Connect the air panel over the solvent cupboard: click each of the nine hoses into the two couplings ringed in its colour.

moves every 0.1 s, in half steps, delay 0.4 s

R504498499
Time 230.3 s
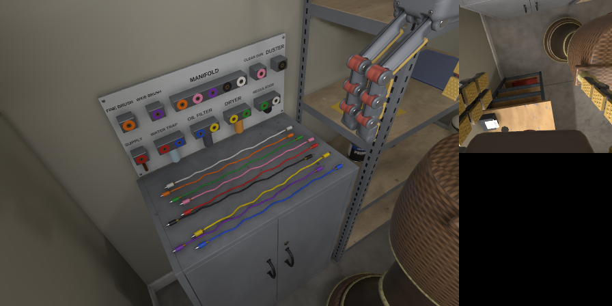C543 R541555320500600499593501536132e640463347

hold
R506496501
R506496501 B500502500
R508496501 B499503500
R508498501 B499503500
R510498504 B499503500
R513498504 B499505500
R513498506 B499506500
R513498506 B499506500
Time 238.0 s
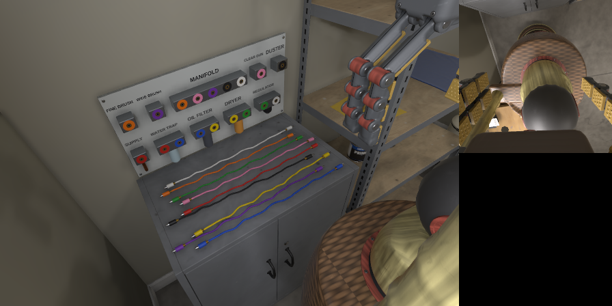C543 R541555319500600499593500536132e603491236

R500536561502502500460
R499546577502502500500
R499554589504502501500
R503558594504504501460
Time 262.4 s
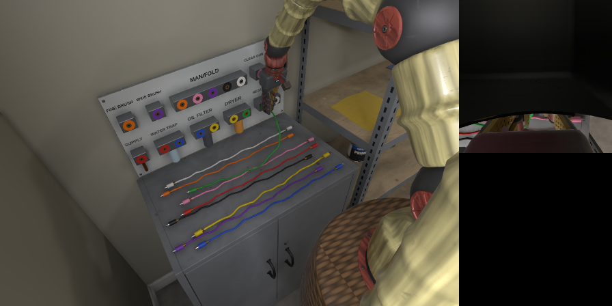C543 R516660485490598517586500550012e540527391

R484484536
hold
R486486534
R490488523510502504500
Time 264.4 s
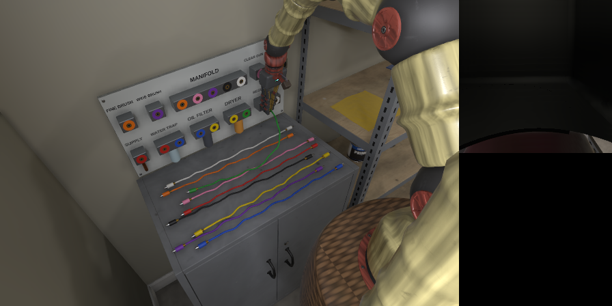C543 R516660485490598516586500551023e539527391

R499466482500494500500
R485480479500490500500
R467492468498484500500
R450496457498476500500
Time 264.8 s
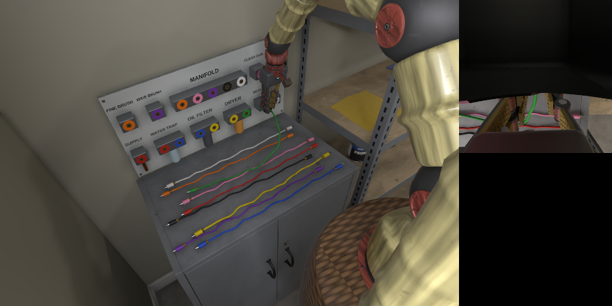C543 R517655483490598516586500551023e540522389

R434502444498470500500
R428508433498466502500
R424512431498464502500
R424514431498462502500
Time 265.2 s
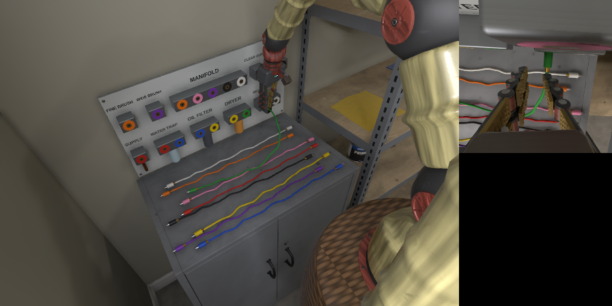C543 R510653477489598514579500561023e538519386

R424518433498462502500
R426518433498464502500
R426518433498464502500
R426518431498462502500
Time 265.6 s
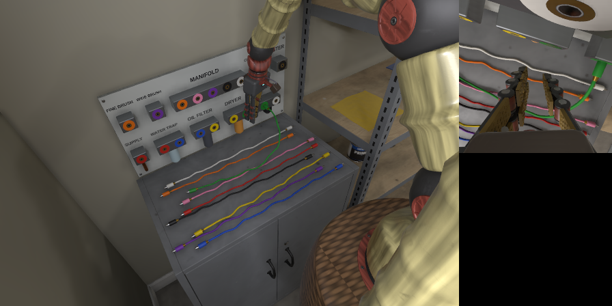C543 R494656463485598510561501579023e530517382

R426518431498462500500
R426518433498464500500
R426518433498464502500
R428518431498464502500
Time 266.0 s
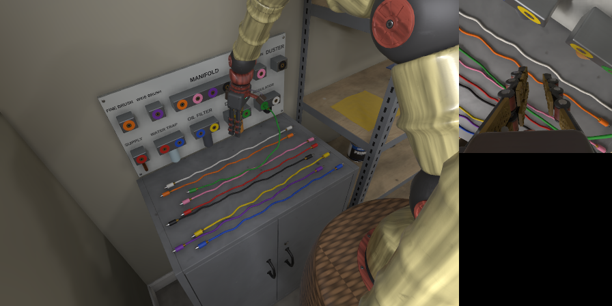C543 R480660451483598505541502591023e523518379

R428516433498464502500
R428518433498464502500
R426518435498462502500
R428518435498462500500
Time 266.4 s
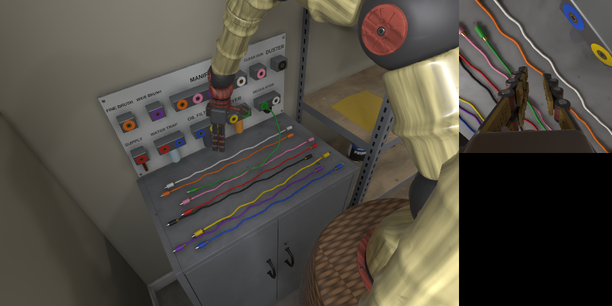C543 R463665437483599500515503599023e514520375

R433520438498466500500
R438524443500470500500
R453528454500478502500
R467528468500484502500
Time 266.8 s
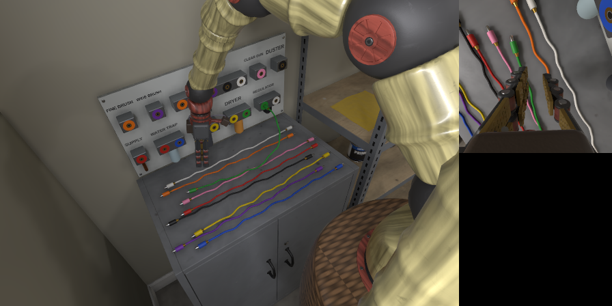C543 R447669424485599494487504599023e504524370

R485524483
R497516493
R502506498500500502500
hold
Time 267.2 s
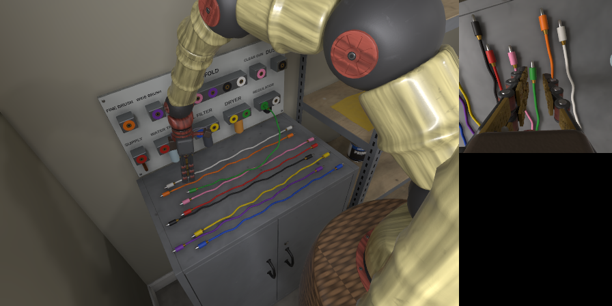C543 R434676412487599490467505594023e493531366

hold
hold
hold
hold
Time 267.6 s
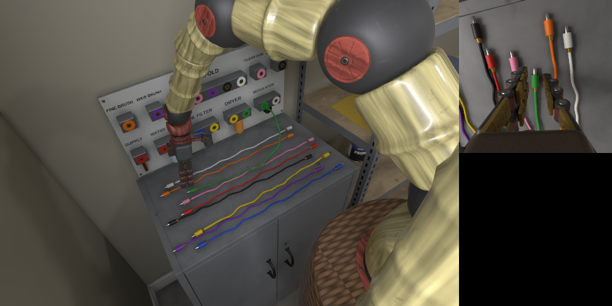C543 R433679411487599490466505594023e492533366

hold
R504496501
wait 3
R512506500
R524518502
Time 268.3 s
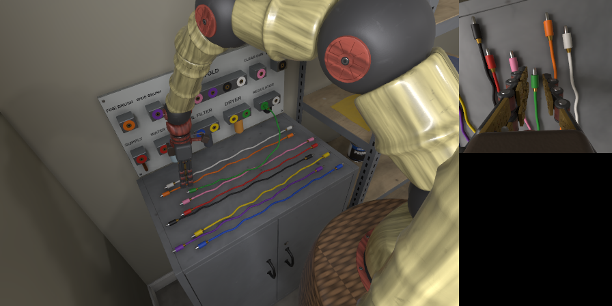C543 R433679412487599490466505594023e492533367

R534530504498502500500
R536536506
R528538505500502500500
R516536499
R507524497
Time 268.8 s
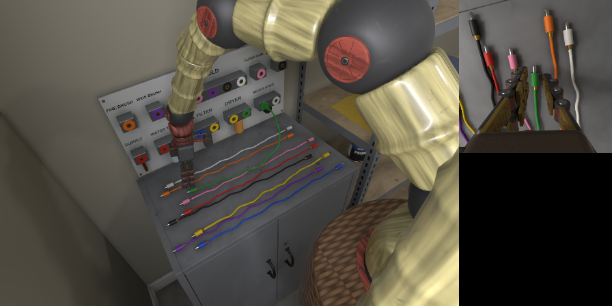C543 R436682412487599490466505594023e493535368

R505514497
R502504498
R502504498500500500490
R502504498500500500490
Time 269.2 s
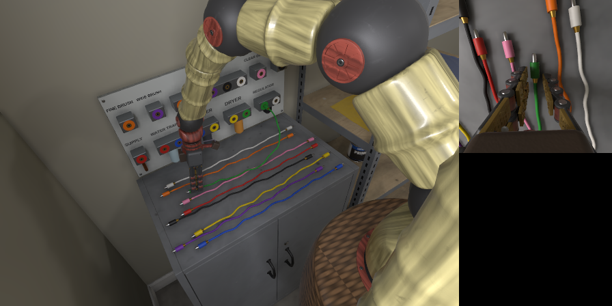C543 R440690413487599489467506594023e493539370

R502504498500500500490
hold
hold
R505504497500500502480
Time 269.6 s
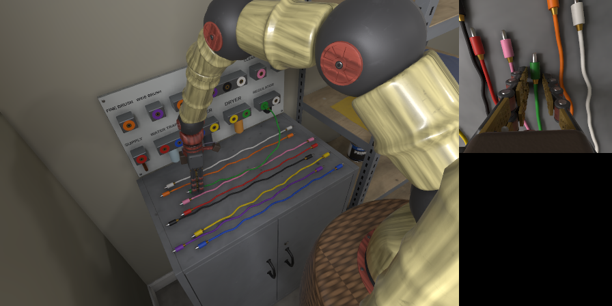C543 R440691413487599490467505594023e493540371

hold
hold
hold
hold
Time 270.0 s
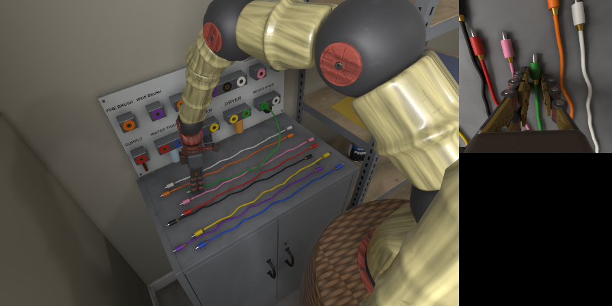C543 R440691412488599489468506594014e493541371

hold
hold
hold
hold
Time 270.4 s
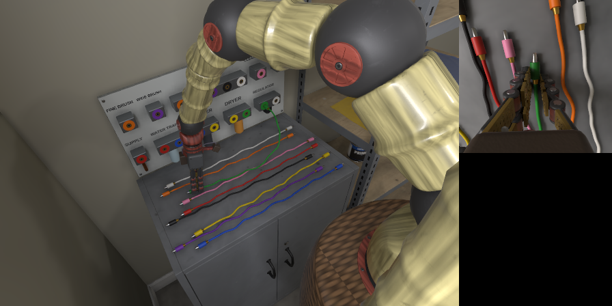C543 R440691412487599489468506594013e493541371

hold
hold
R502500502
R502496502
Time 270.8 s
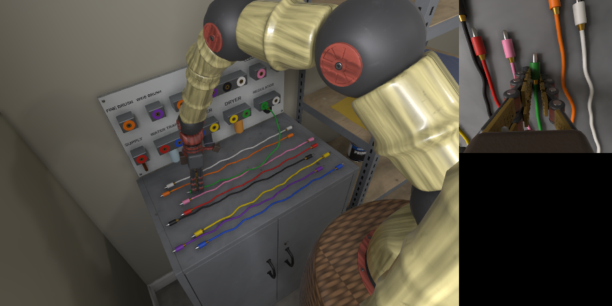C543 R440691412487599489468506594013e493541371

R506488503502500500500
R512478504500504500500
R519466509500510500500
R530462515500516500500
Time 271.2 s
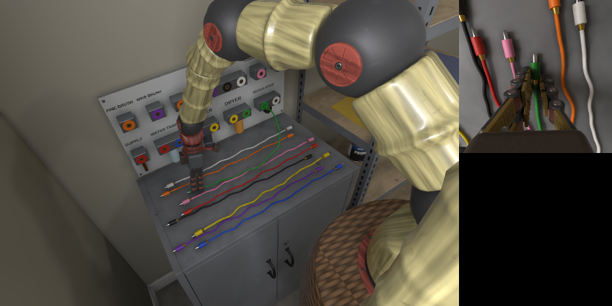C543 R440691413487599490468506594012e493541371

R540460525502522500500
R549464535502530500500
R556466542502534500500
R560468542500536500500
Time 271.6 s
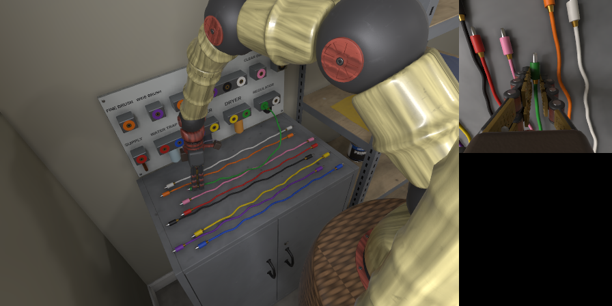C543 R443687415487599490472506596012e496535371

R562470543500536500500
R562470543502536498500
R562470543502538498500
R560468542502538498500
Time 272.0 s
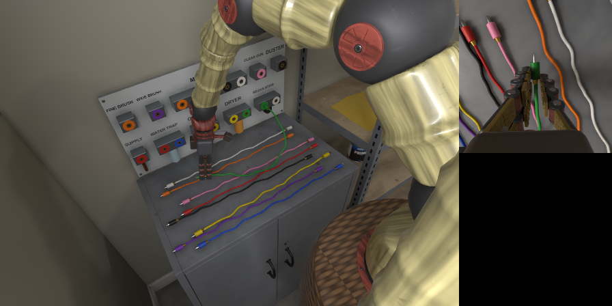C543 R453680422484599495494504600012e504529373

R562470543502536498500
R562470543502536498500
R562470541500538498500
R562470543502538498500
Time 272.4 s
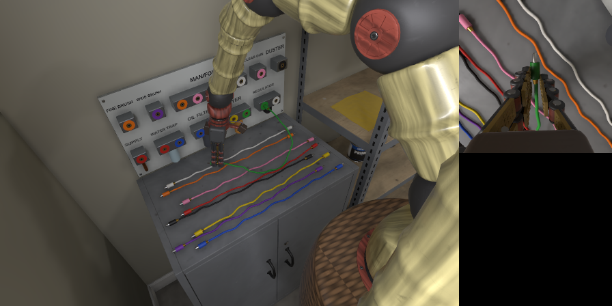C543 R466675432483599500521504598012e513523375

R563468545502536498500
R564470543502536498500
R562470543500538498500
R562472543500536498500
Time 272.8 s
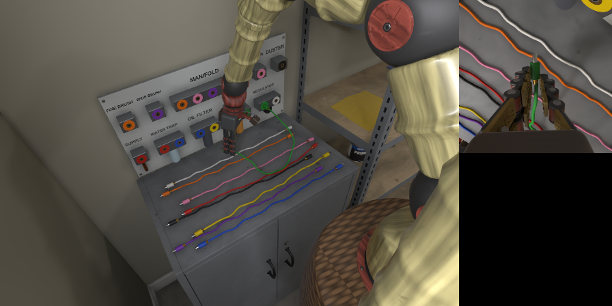C543 R477670440484599504544503590012e518520376

R558472544502534498500
R553474545502534498500
R539478545502528498500
R527484545500522498500
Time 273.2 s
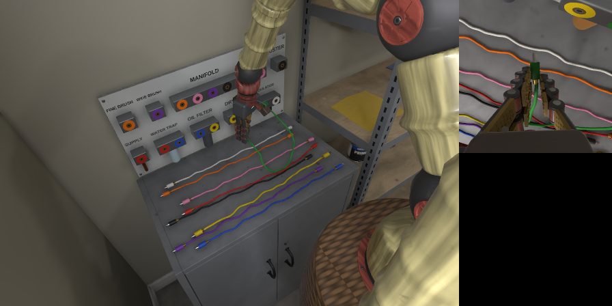C543 R491663450487599509569502572012e527516378

R512492540500516498500
R502496535
R496498526502504498500
R495498515
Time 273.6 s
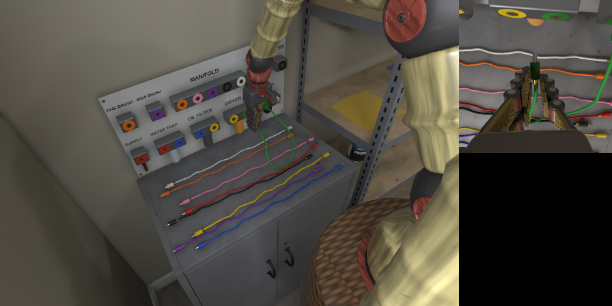C543 R501659460490599513583501555012e531516381

R497498504
hold
hold
hold
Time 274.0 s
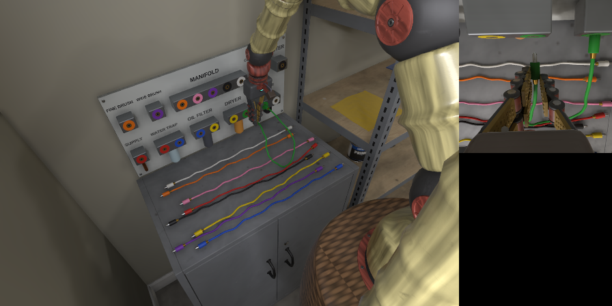C543 R501659467492599513587500550012e530519383

R497498504500500502500
R492498509
R489498514
R489498518
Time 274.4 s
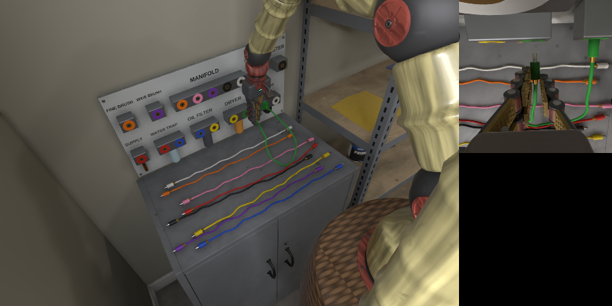C543 R500659468492599514587500550012e530519383

R491498519
R491494519502498502500
R491490519504498503500
R489488527508500503500
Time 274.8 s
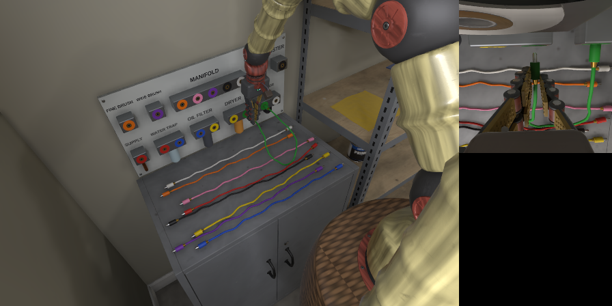C543 R499659470492599514587500550012e530521385

R485486532510500504500
R484484536509500506500
R481484539
R481482541511502506500
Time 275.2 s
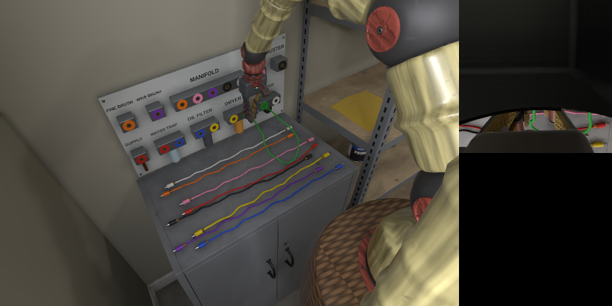C543 R497659472491599513586501550012e529523386

R484482538
R485484532
R490486521510500504500
R496490510506500501500
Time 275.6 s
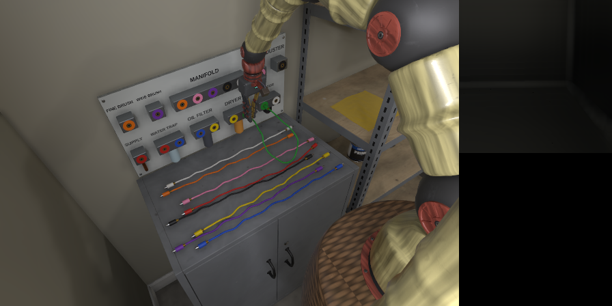C543 R496659474491599513586502551012e528527388

R502492500504500501500
R505494495502500500500
R505494493
hold
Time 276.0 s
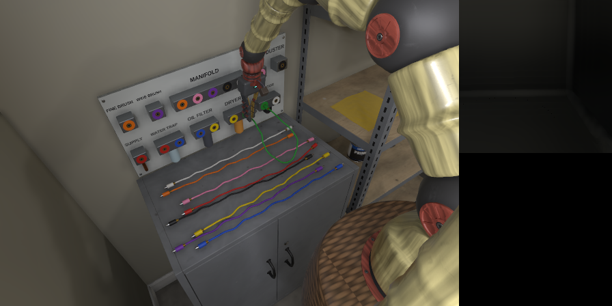C543 R496659475491599513586501550012e528526388

hold
hold
R503496496500500500511
R502496498
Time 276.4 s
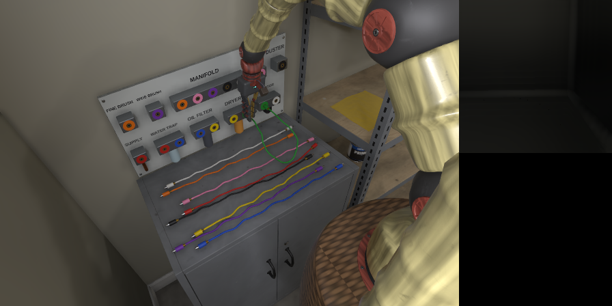C543 R496659475491599513586501551012e528524387

R502498498
hold
R502498500500500502500
R500496500
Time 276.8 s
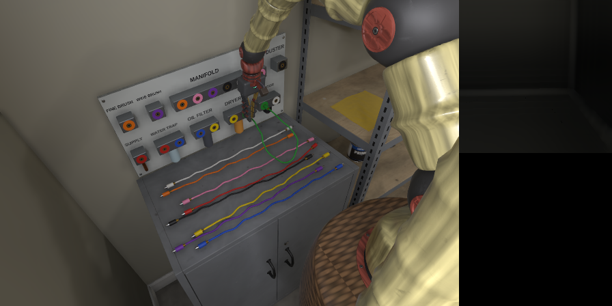C543 R496659475491599514586500550012e528524387

R503490496
R505482495
R508470489
R511462484
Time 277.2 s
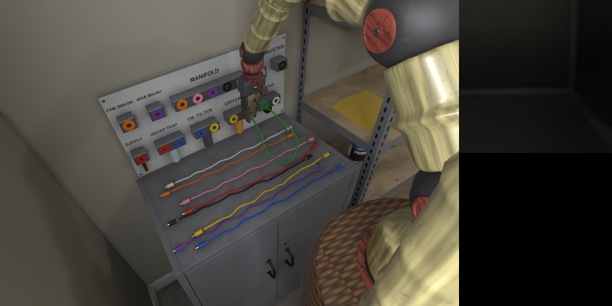C543 R496660475491599513586501550024e529524387

R514470486500504500500
R520484489500508500500
R533496487498516500500
R543496485498524500500
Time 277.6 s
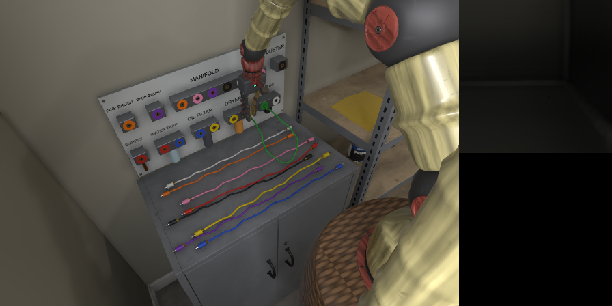C543 R497656473491599514586501550023e530520385

R555498477500532500500
R561500474500536502500
R565500472500538502500
R565506472500538500500
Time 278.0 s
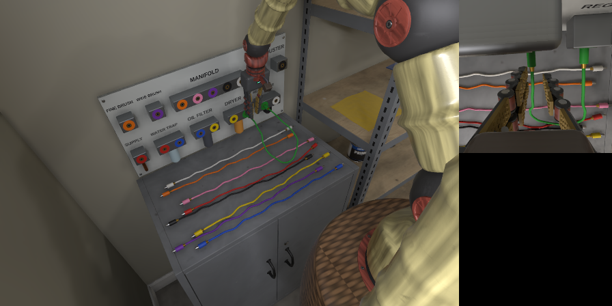C543 R502653471492599514590501543024e532516383

R565510474500536500500
R563510476500536500500
R563512474500538500500
R563514474500538500500
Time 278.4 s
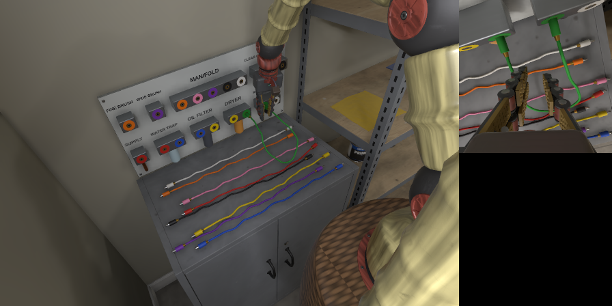C543 R512654466494599515598503521023e537513381

R561518472500538500500
R561518474500538500500
R559516475500538500500
R561520474500536500500
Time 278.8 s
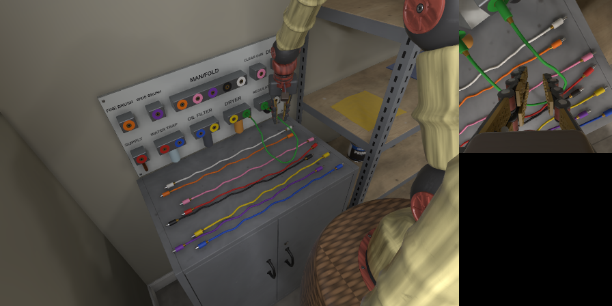C543 R527657461498599517599503490023e543511379

R561520476500536500500
R561520474500538500500
R559520473500538500500
R559518475502538500500
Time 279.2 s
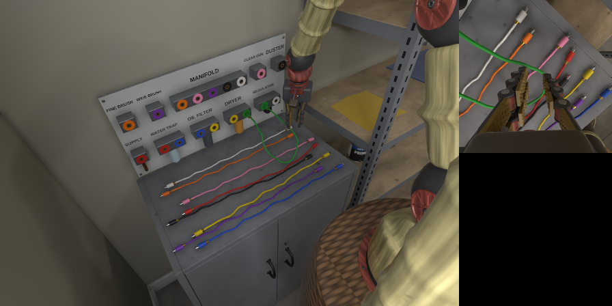C543 R540662455502599516593504463024e548511379

R559520473502538500500
R559520473500536500500
R555524477500534500500
R550528480500532500500
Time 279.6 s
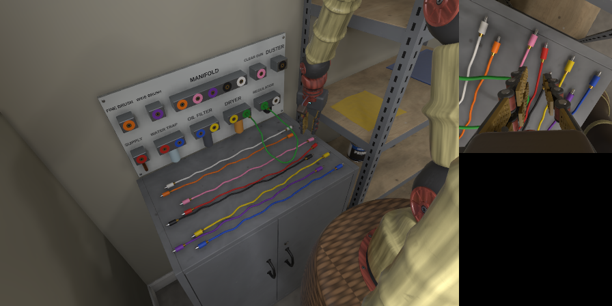C543 R553666451506599515580505440024e554512379

R541530485500524498500
R528530490500516498500
R515524496502508498500
R507516497502504500500
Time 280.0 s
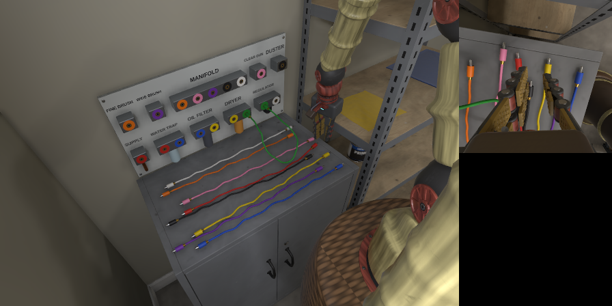C543 R565672446509599514561506421023e560516380

R501508496
hold
R498496498
hold
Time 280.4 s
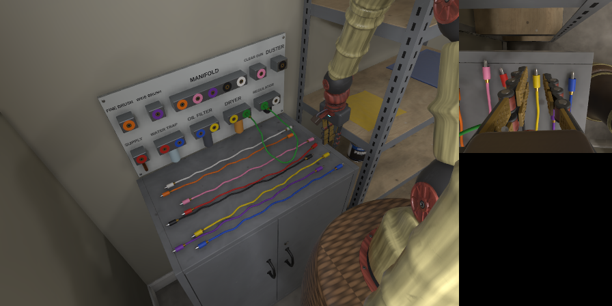C543 R571678445510599513552506415024e562520381

hold
hold
R496496497
hold
R497496495
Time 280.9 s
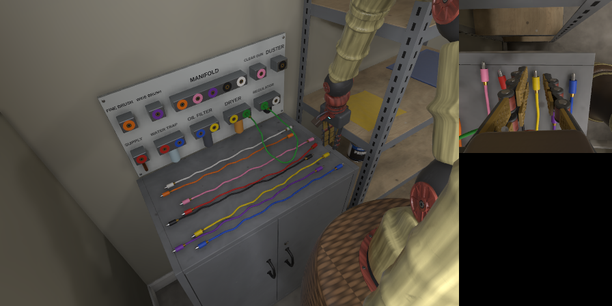C543 R571679444510599513552506415024e562520382

hold
hold
hold
R491506492
R480518489
